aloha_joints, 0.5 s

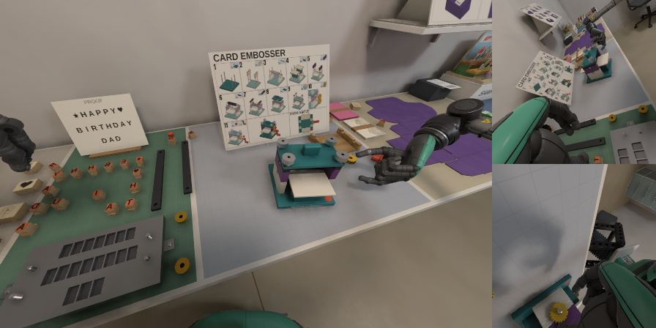R joints 86 70 -75 75 -39 104 -29, 490 -307 74, 22 93 -28, -87 6 -49, 30, tips 15 15 125, 15 78 126, 6 43 74, -10 40 66, -21 39 60. L joints 147 110 -91 130 127 -87 -21, 329 303 243, 8 -13 -99, -58 80 -15, 33, tips 16 -23 124, 23 -71 126, 6 -70 125, -10 -40 66, -21 -39 60. Torso joints 150. Base. Head 0 32. Camera 198 0 388, 69 0 -72, 0 -100 0
[2.564, 1.919, -1.581, 2.273, 2.215, -1.521, -0.367, 0.34, 0.016, -0.023, 0.124, 0.023, -0.071, 0.126, 0.006, -0.070, 0.125, -0.010, -0.040, 0.066, -0.021, -0.039, 0.060, 1.494, 1.226, -1.315, 1.316, -0.685, 1.811, -0.512, 0.31, 0.015, 0.015, 0.125, 0.015, 0.078, 0.126, 0.006, 0.043, 0.074, -0.010, 0.040, 0.066, -0.021, 0.039, 0.060, 0.150, 0.000, 0.000, 0.000, -0.001, 0.553]

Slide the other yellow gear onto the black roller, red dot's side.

[2.564, 1.919, -1.581, 2.273, 2.215, -1.521, -0.367, 0.34, 0.015, -0.023, 0.125, 0.024, -0.071, 0.126, 0.006, -0.070, 0.126, -0.010, -0.040, 0.066, -0.021, -0.039, 0.060, 1.529, 1.207, -1.325, 1.244, -0.660, 1.756, -0.139, 0.32, 0.015, 0.015, 0.125, 0.015, 0.077, 0.126, 0.006, 0.043, 0.074, -0.010, 0.040, 0.066, -0.021, 0.039, 0.060, 0.150, 0.000, 0.000, 0.000, 0.001, 0.553]
